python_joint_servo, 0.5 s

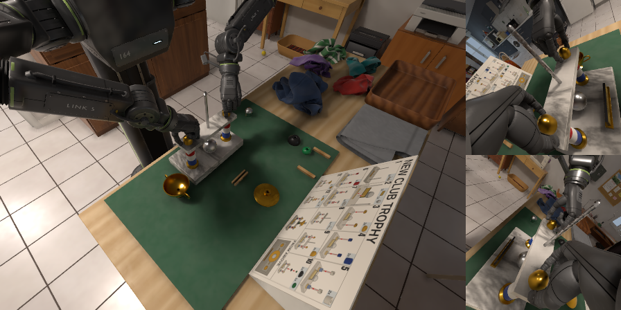R joints 116 42 -137 123 104 -20 -18, 404 -83 175, 0 -1 -100, 17 98 -1, 21, tips 13 16 104, 12 63 105, 6 37 62, -8 33 55, -18 33 49. L joints 106 49 -124 135 47 -43 62, 400 87 177, -1 0 -100, -72 70 1, 22, tips 13 -15 105, 12 -63 105, 5 -36 62, -8 -34 55, -18 -33 50. Torso joints 768. Base. Camera 777 -321 657, -39 47 -79, 74 67 3
right.servo_j([2.029, 0.738, -2.390, 2.152, 1.812, -0.353, -0.307])
right.gripper.move(0.021)
right.move_thumb(0.013, 0.016, 0.104)
right.move_index(0.012, 0.063, 0.105)
right.move_middle(0.006, 0.037, 0.062)
right.move_ring(-0.008, 0.033, 0.055)
right.move_little(-0.018, 0.033, 0.049)
left.servo_j([1.851, 0.848, -2.173, 2.358, 0.817, -0.752, 1.075])
left.gripper.move(0.022)
left.move_thumb(0.013, -0.015, 0.105)
left.move_index(0.012, -0.063, 0.105)
left.move_middle(0.005, -0.036, 0.062)
left.move_ring(-0.008, -0.034, 0.055)
left.move_little(-0.018, -0.033, 0.050)
torso.move(0.768)
base.move(0.000, 0.000, 0.000)

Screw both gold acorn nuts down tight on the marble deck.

right.servo_j([1.676, 0.658, -1.948, 1.783, 2.273, -1.138, -1.536])
right.gripper.move(0.022)
right.move_thumb(0.012, 0.016, 0.104)
right.move_index(0.012, 0.064, 0.105)
right.move_ring(-0.008, 0.034, 0.055)
right.move_little(-0.017, 0.033, 0.049)
left.servo_j([1.812, 0.608, -2.113, 2.409, 0.762, -1.325, 1.961])
left.move_thumb(0.014, -0.015, 0.105)
